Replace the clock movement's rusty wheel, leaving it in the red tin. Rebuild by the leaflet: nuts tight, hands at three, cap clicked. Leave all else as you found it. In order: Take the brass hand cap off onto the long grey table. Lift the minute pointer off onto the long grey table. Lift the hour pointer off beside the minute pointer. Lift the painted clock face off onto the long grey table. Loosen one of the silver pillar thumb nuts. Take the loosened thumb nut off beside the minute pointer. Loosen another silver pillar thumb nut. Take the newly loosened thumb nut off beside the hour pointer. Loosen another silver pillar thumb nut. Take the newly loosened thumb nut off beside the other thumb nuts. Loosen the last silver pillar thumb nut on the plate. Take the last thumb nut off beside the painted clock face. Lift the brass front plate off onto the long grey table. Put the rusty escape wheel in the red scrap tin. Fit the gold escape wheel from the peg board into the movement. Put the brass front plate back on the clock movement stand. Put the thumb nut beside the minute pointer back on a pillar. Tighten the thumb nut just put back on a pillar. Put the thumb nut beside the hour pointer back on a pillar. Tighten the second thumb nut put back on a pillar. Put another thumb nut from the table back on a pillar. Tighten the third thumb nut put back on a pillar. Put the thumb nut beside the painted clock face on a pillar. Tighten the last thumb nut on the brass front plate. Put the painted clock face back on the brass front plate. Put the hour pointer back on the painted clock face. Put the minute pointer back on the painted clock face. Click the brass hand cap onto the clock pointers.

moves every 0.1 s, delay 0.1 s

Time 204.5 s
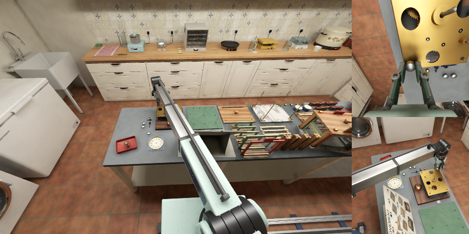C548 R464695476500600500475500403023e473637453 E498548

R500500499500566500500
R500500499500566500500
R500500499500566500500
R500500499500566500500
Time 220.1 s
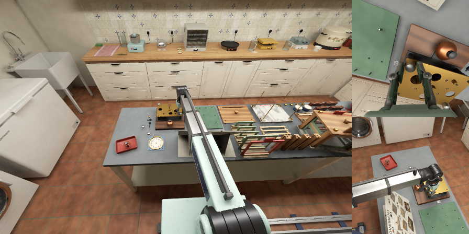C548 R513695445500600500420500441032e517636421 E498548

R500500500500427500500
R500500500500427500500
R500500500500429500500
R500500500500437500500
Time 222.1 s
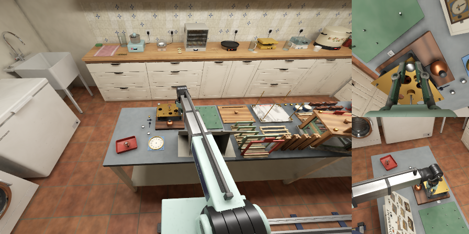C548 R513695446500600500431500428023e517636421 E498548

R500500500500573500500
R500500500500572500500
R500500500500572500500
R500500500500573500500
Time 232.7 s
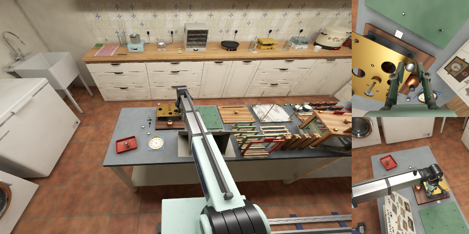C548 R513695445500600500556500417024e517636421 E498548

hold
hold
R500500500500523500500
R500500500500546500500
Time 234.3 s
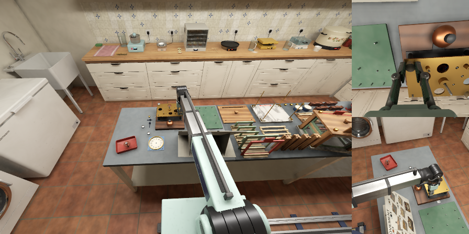C548 R513695445500600500402500518023e517636421 E498548

R500500499500566500500
R500500499500566500500
R500500499500566501500
R500500500500565501500
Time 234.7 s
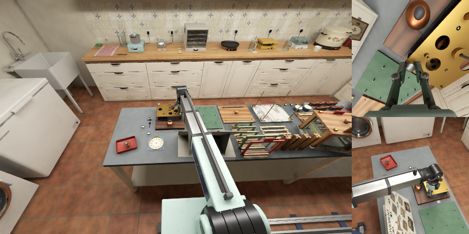C548 R513695445500600500446500584023e517636421 E498548

R500500500500561500500
R500500500500556500500
R500500500500549500500
R500500500500543500500
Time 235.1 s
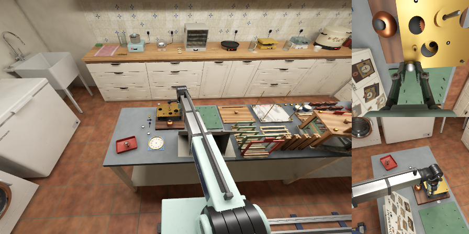C548 R513695446500600500515500599023e517636421 E498548

R500500500500537500500
R500500500500532500500
R500500500500521500500
R500500500500511500500
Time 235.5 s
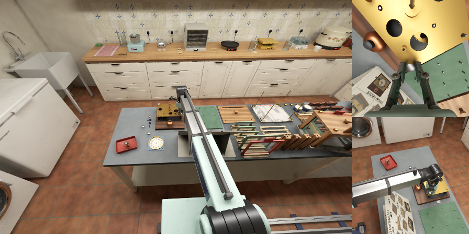C548 R513696446500600500555500584024e517637421 E498548

hold
hold
hold
R500500500500501500513
hold
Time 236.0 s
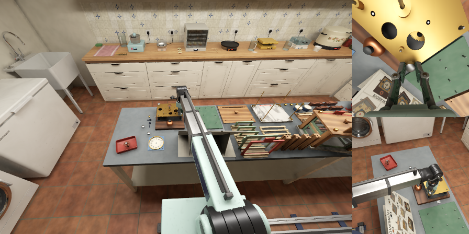C548 R513696446500600500559500581024e517637421 E498548

hold
R500500500500501500500
hold
hold
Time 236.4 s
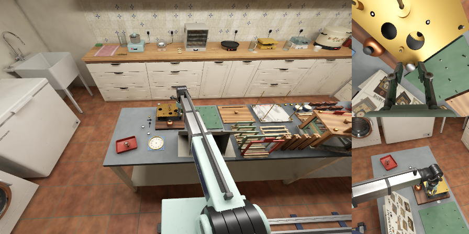C548 R513696446500600500560500580037e517637421 E498548

R500490500
R499481499500498500500
R494477498500489500500
R486481496500478500500
R469488494500470500500
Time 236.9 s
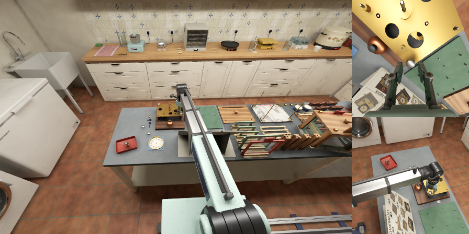C548 R512690445500600500553500585037e515631420 E498548

R454492491500466500500
R440496487500466500500
R433498485500465500500
R430499485500463500500
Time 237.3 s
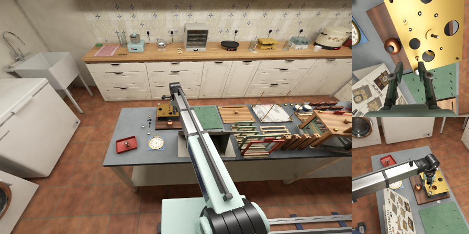C548 R498687442500600500520500598037e504629418 E498548

R429500485500459500500
R428500485499457500500
R428500484499456500500
R428501484500456501500
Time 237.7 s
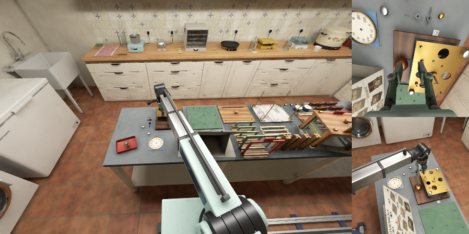C548 R470687436501600500465500594037e476629413 E498548

R429503485500455501500
R432512485500451501500
R437523487500447500500
R449538489500446500500
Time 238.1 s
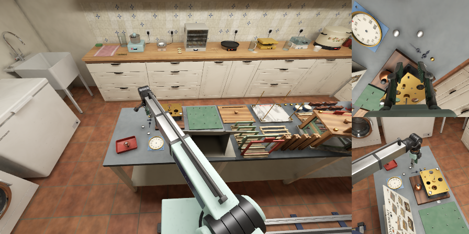C548 R444689431500600500420500559037e454632409 E498548

R463547492500449500500
R480545495499459501500
R490536498499471501500
R497521500500484501500
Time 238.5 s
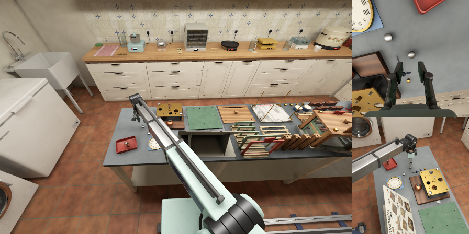C548 R432704428500600500400500505037e446645408 E498548

hold
hold
hold
R501500500500500500500
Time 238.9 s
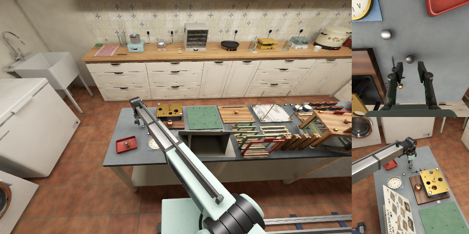C548 R432708428500600500400500496037e446648407 E498548

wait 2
R500508500
R500517500
R500523500
R500523499
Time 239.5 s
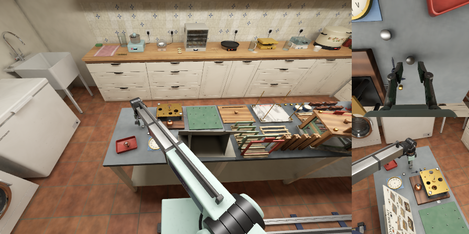C548 R432712428500600500400500496037e446652408 E498548

R501517499
R500510500
hold
R500502500
